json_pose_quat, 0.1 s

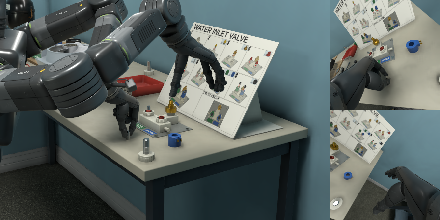R 532 -205 201, 0 0 -100, 92 38 0, 96, tips 15 -12 123, 21 106 124, 4 106 125, -13 107 122, -28 104 102. L 388 -5 24, 0 0 -100, -71 -71 0, 0, tips 15 -36 125, 16 -58 126, 6 -43 74, -10 -40 66, -21 -39 60. Camera 261 -1452 564, 15 94 -31, 99 -16 1
{"right": {"position": [0.532, -0.205, 0.201], "rotation": [0.000, -0.556, -0.831, -0.002], "gripper": 0.096, "thumb": [0.015, -0.012, 0.123], "index": [0.021, 0.106, 0.124], "middle": [0.004, 0.106, 0.125], "ring": [-0.013, 0.107, 0.122], "little": [-0.028, 0.104, 0.102]}, "left": {"position": [0.388, -0.005, 0.024], "rotation": [0.000, 0.923, -0.384, -0.001], "gripper": 0.000, "thumb": [0.015, -0.036, 0.125], "index": [0.016, -0.058, 0.126], "middle": [0.006, -0.043, 0.074], "ring": [-0.010, -0.040, 0.066], "little": [-0.021, -0.039, 0.060]}}

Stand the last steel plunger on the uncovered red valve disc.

{"right": {"position": [0.533, -0.205, 0.201], "rotation": [0.000, -0.556, -0.831, -0.001]}, "left": {"thumb": [0.016, -0.046, 0.121], "index": [0.018, -0.049, 0.122], "middle": [0.006, -0.043, 0.072], "ring": [-0.010, -0.040, 0.064], "little": [-0.021, -0.039, 0.057]}}
